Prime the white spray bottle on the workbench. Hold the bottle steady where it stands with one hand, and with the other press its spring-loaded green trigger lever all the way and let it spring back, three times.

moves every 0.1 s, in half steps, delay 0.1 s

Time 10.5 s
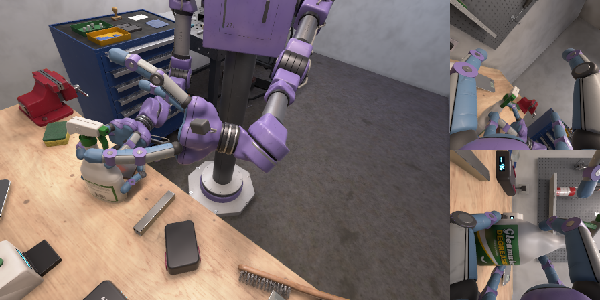C544 R430619346471500404432429521112t500421678i552500678m499553678r419505679 L458567336401488510512401499195t500610679i610500679m500390679r390500679

R503502499
Ri469508489m504467488
hold
L495498502
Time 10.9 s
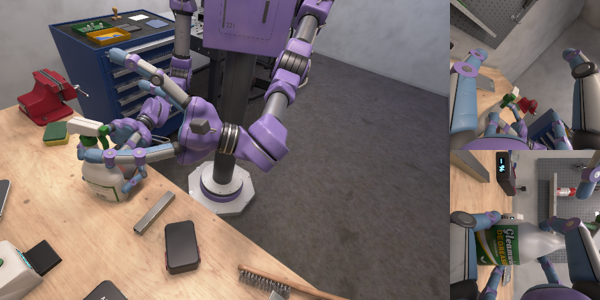C544 R430619346471500404432430520112t500421678i552501678m498553678r418504679 L458567336401488510512401499195t500610679i610500679m500390679r390500679

Ri470509489m505467488 L484498506500502500500
L470498513500504500500
L457496518500504500500
L454496519
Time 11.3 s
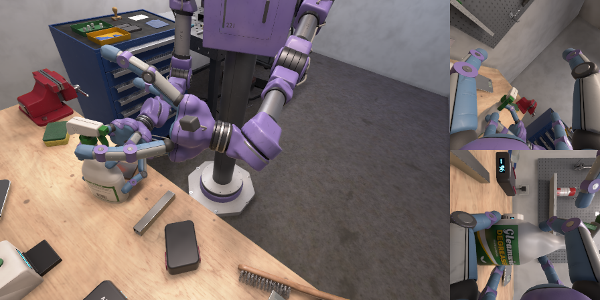C544 R430619346471500404432430520112t500421678i552501678m498553679r418504679 L452566339401488512512401499195t500610679i610500679m500390679r390500679

R500502500501498503500i470510489m506467488r538490495 L458496516
R503502499501498507500 L461494513
R503502499502500510500 L461492513
R504502500504500511500i472509490m510466488r537492496 L462492516
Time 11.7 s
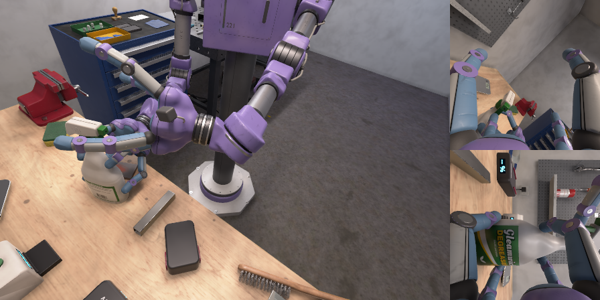C544 R430619345472500404434428520113t500422678i549504678m494555679r416503678 L444566341401490512510401499195t500610679i610500679m500386677r390500679

L469492515m500505502
R503504499503500508500t499520499i476505491m515465488 L477494512m499507503
Ri476503491m517464487r540494496 Lm499508504
R504506500 Lm498509504
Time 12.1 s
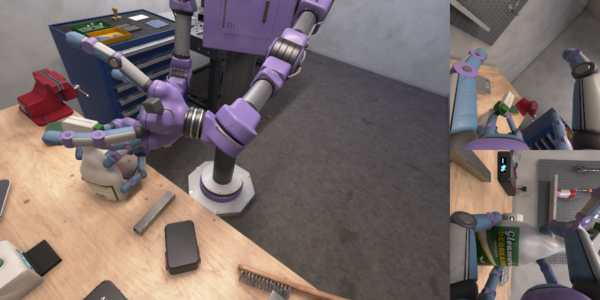C544 R430619345471500404434427519113t500424678i547507678m492556679r415503678 L441565342401492512508400500195t500610679i610500679m501385676r390500679

Rt499519499m519463487r540496497 Lm498510504
Lm498511505
R503504499501500507500t499518499i476502491m520463487r542496496 L498498505m498511505
R502504501500500504500t499518498r543497495 L513500501m498512505
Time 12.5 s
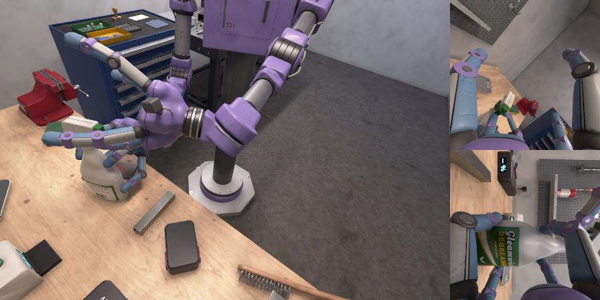C544 R430619346471500404433428520113t500424679i548507678m493557679r415504678 L441565342401493512507400500195t500610679i610500679m500386677r390500679

R502504501501498503500t499519499m520463487r544497495 L524504496m498512505
R502502501499498502500t499519498i474504490r542496495 L529506494m498512504
Rt499519498m516464486 L529504494m498511504
R501500498500500504500t499519498i471507488m513464486r539494495 L529502494m499509503
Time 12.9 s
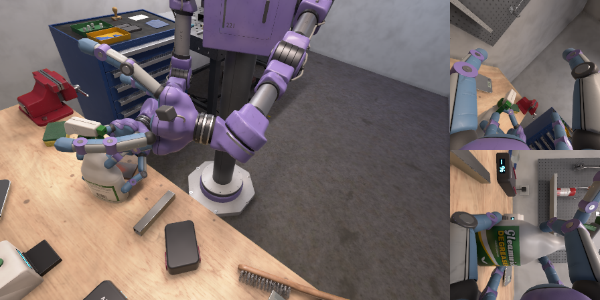C544 R430620346472500404432430520112t500423679i552503679m500555679r419507678 L447566340401490512510400499195t500610679i610500679m499394680r390500679

Rt499520498i470509488 L522500495m500506502
R500500500t499520498i470511488m510465487r537492496 Lm501497499
Rt499520498 Lm502493497
Rt499520498i470512488r537491496 Lm501492497
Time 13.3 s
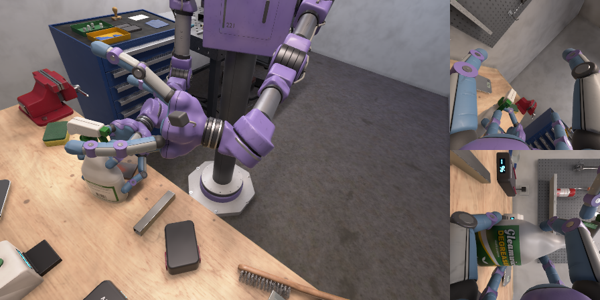C544 R430620346472500404432429520112t500423679i553503679m500555679r420508678 L450566339401488512512401499194t500610679i610500679m499396681r390500679

Rt499520498
Rt499520498r537490496 L497500501
Rt499520498 L493500501
Rt499520498 L482498505
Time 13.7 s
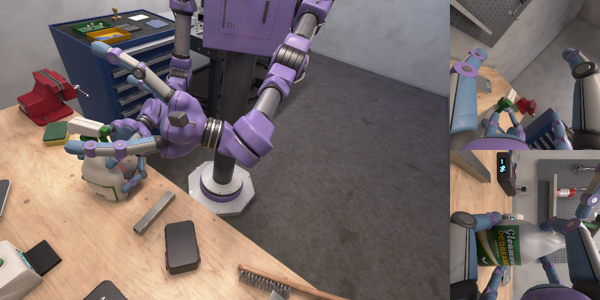C544 R430620346472500404433429520112t500423679i553503679m500555679r420508678 L450566340401488512512401499195t500610679i610500679m500391679r390500679

R501500498501500503500t499520498 L474496510
R503500499502500505500t499520498i469512488 L468494512
R504500500503500508500t499520498 L463492514
R505500498504500511500t499519498i471509489m514464487r537491496 L463492514
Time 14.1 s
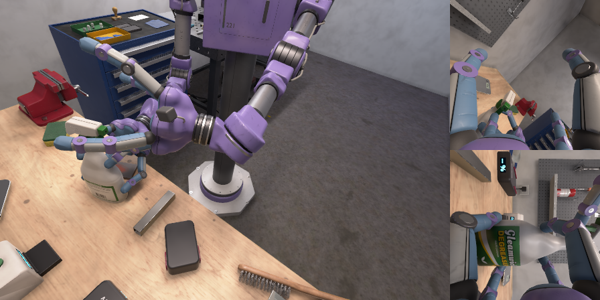C544 R430620346471500404434428520113t500424678i550506678m496556679r417506679 L444566341401490512510401499195t500610679i610500679m500387677r390500679

R505500498504500511500t499519499m516464487r538492496 L467494514
R505502498502498510500t498519498i474506490m519463486r539494496 L477494512m500506503
R504502500502498510500t498518498 Lm499508503
Rt498518498m521462486r540495496 Lm499509504
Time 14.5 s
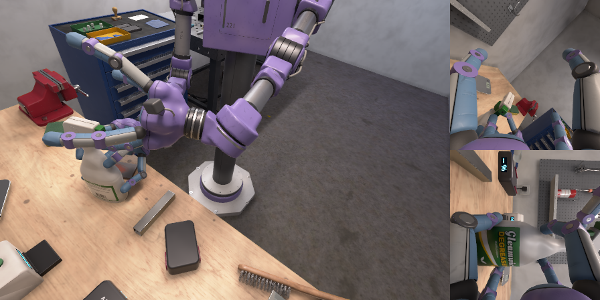C544 R430620346471500404434427519113t500425678i549508678m494557679r416505678 L441565342401493512507400500195t500610679i610500679m501385676r390500679

Rt498518498m522462486 Lm499510504
Rt498518499r541496496 Lm499511505
R504502500500498509500t498517499 L497500507
R503502499500498504500t498517498r542496495 L513502501m499512505
R503500499499500502500t498517498i474505490r542496495 L523504497m499513505
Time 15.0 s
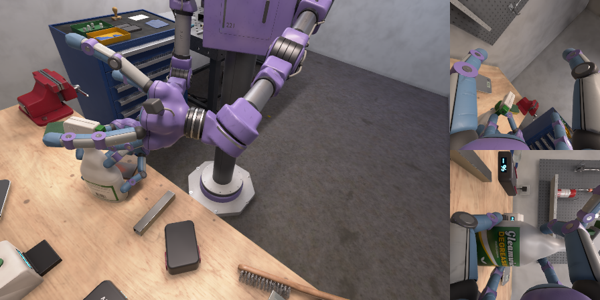C544 R430620346471500404433428520113t500425678i550507678m496557679r417506678 L443566341401493512507400500195t500610679i610500679m500388678r390500679

R503500499499500502500t498517499 L529504494
R503498499499498502500t498518498i472507489r540495495 L529504494
R500498500t498518499r539494496 L529502494
R500498500t498518498i470510489m514464486r537492496 L522502495
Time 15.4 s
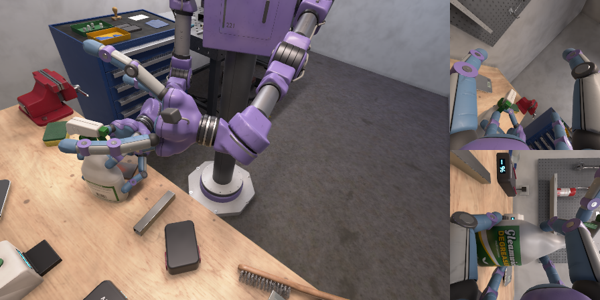C544 R430620346472500404432430520112t500424679i553502679m502556679r420509678 L449566340401489512511401499193t500610679i610500679m499397682r390500679

Rt498519498i469512488r536491496 Lm501496499
Rt498519498m512465486 Lm501493497
Rt498519498r535490496 Lm501493497
Rt498519498
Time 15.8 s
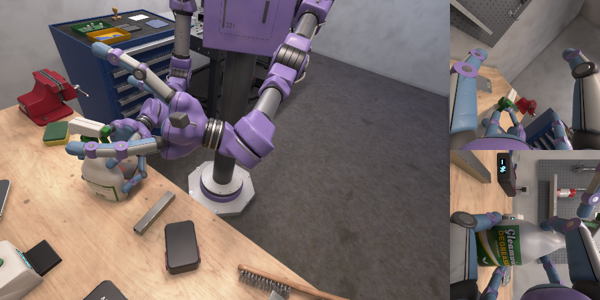C544 R430620346472500404432429520112t500424679i554502679m502555679r420509678 L451567339401488512512401499195t500610679i610500679m500393680r390500679

Rt498519498m511465487 L497500501
Rt498519498r535489496 L495500502m500499500
Rt498519498 L484498506
R500500500501500503500t498519498 L474496510
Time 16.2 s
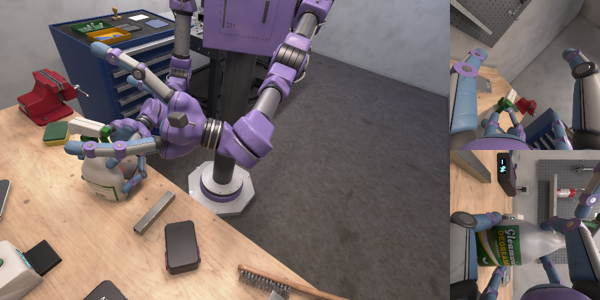C544 R430620346472500404433429520112t500423679i553502679m502555679r420509678 L449566340401488512512401499195t500610679i610500679m500390679r390500679

R503500499502500505500t498519498r535489496 L468494512
R504500500502500510500t498519499i468511488r536490496 L463492514
R505500498504500511500t498519498i469510488 L465492515
R505500498504500511500t498519498i471509489m517464486 L469492515m499505502
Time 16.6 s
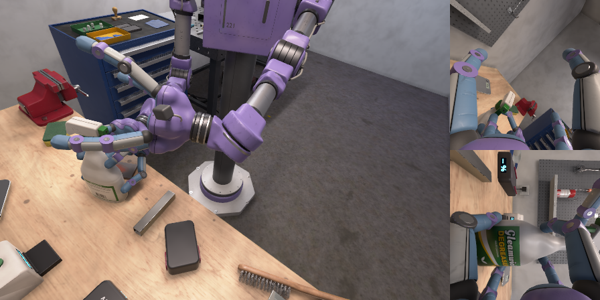C544 R430620346471500404434427519113t500424679i550506678m496557679r417505678 L443565342401490512510400499195t500610679i610500679m501385677r390500679

Rt498519498i473507489m520463486r539493496 L478494510m498507503
Rt498518498i474506490r539494496 L485496509m498509503
Rt498518498 Lm498510504
Rt498518499r540495496 L489498510m498511505
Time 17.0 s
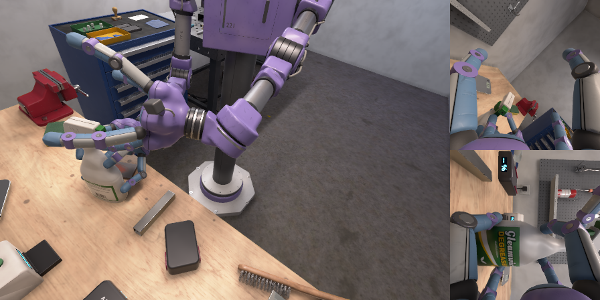C544 R430620346471501404434427519113t500425678i549507678m494557679r416505678 L442565342401492512508400500195t500610679i610500679m501385676r390500679

Rt498518499 Lm498512505
R504502500501498507500t498518499i474505490 L499500506m498513506
R503502499500498504500t498518499r541496496 L513502501m498514506
R503500499499500502500t498518498r541496495 L524504496m498514505
R502500501499500502500t498518498 L530504492m498513505
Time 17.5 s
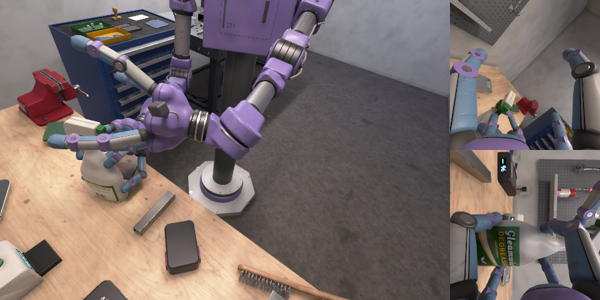C544 R430620346471500404432429520113t500424679i550505678m497557679r417507679 L445566341401492512508400500195t500610679i610500679m500390679r390500679

R502500501499500502500t498518498i472508489 L543502489
Rt498518499r538493496 L562496484m499509503
Rt498519498i469512488r536492496 L574492479m501499499
Rt498519498r536491496 L574484479m501492497
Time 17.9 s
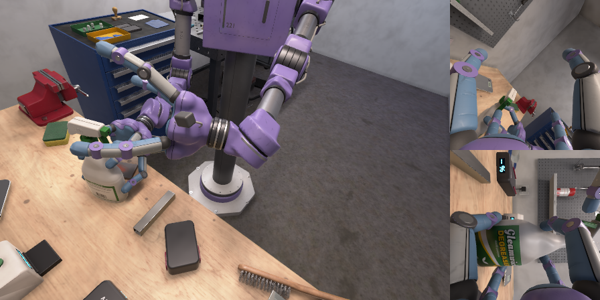C544 R430620346471500404432429520112t500423678i553502679m502555679r420509678 L457565337401489512511401499190t500610679i610500679m498400682r390500679

Rt498519498 L564480481m502491497
Rt498519498 L551478484
Rt498519498r536490496 L535480490
Rt498519498m513465486 L523486493
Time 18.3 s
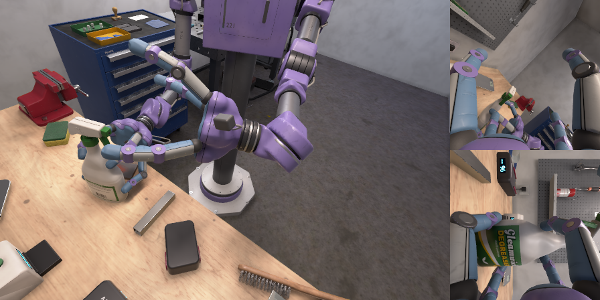C544 R430620346471500404433429520112t500423678i553502679m502555679r420508678 L468561334401488512512401499195t500610679i610500679m500391680r390500679

Rt498519498 L511494496m500499499
Rt498519498r536489496 L503498499
Rt498519498
R500500500t498519498
Rt498520498r536488496 L500500500
R494500499t498520498i469513488m512465486
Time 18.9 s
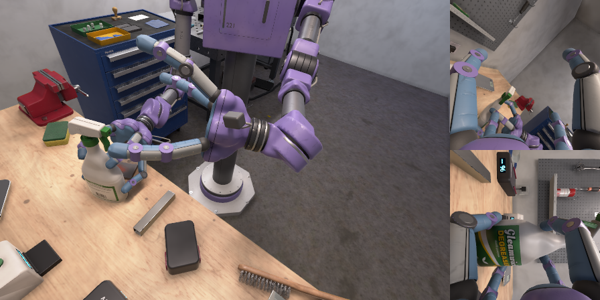C544 R430620346471500404433429520112t500423678i553502679m502555679r420508678 L470560333401488512512401499195t500610679i610500679m500390679r390500679

R482500501t498520498
R464500501t498520498
R445500501502498501500t498520498r536488496
R437500502t498520498m512465487 L500500500
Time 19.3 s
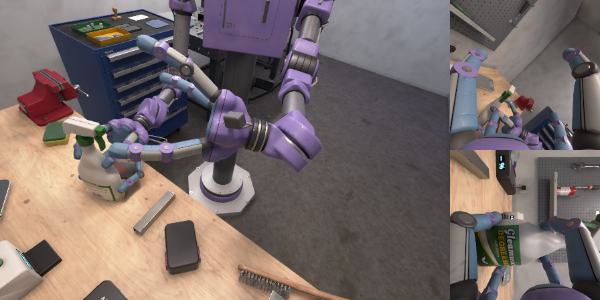C544 R425620346472500404432430520113t500423678i553502679m501555679r420508678 L470560333401488512512401499195t500610679i610500679m500390679r390500679

R444500503t498520498
R460500501t498520498r536488496
R473500501t498520498
R486500502t498520498r536487496
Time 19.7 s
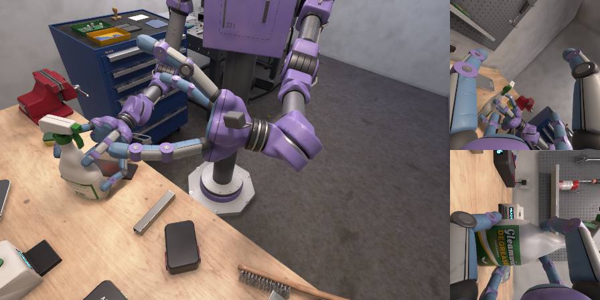C544 R415620346473500404431430519113t500423678i553502679m501555679r420507678 L470560333401488512512401499195t500610679i610500679m500390679r390500679

Rt498520499
R500500500t498520498r535487496
Rt498520498m512465487
Rt498520498
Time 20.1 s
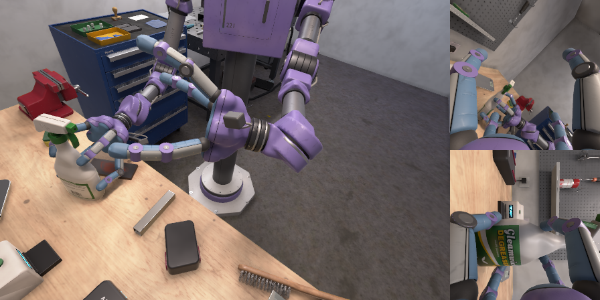C544 R413620346472500404432429519113t500423678i553502679m501555679r420507678 L470560333401488512512401499195t500610679i610500679m500390679r390500679

R500500500499500502500t498520498r535486496 L500500500
Rt499514499i477508492m507474492r525492498
Rt500504500i493503498m503492498r507497500
Rt500499500i501500500m500501500r499500500
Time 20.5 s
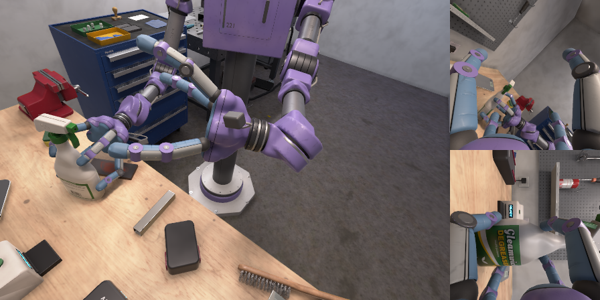C544 R413620346472500404432429520113t500423678i553502679m500555679r419507678 L470560333401488512512401499195t500610679i610500679m500390679r390500679

Rt500497500i504500500m501503500r497500500
Rt500495500i507500500m501506500r496499500
Rt500483500i532499500m502532499r483495501
Rt500472500i543499500m501547497r469495499
